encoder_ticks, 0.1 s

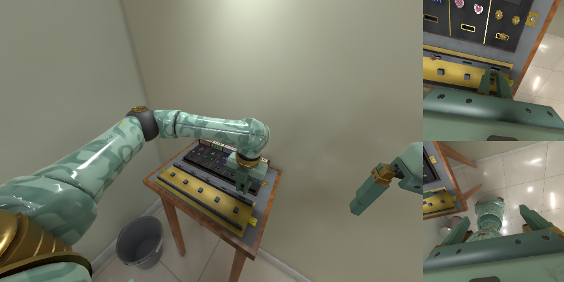R joints 126 39 -89 113 -106 121 -145, 418 -145 214, 0 0 -100, 0 -100 0, 110. L joints 101 33 -92 105 124 -107 105, 485 125 41, 0 0 -100, -1 -100 0, 14. Torso joints 263. Base. Head 32 34. Camera 173 47 434, 70 45 -55, 54 -84 0
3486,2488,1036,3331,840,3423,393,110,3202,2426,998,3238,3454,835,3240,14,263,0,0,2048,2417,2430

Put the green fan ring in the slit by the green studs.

3486,2487,1036,3331,840,3424,394,110,3212,2470,1006,3228,3476,818,3195,0,263,0,0,2048,2416,2430
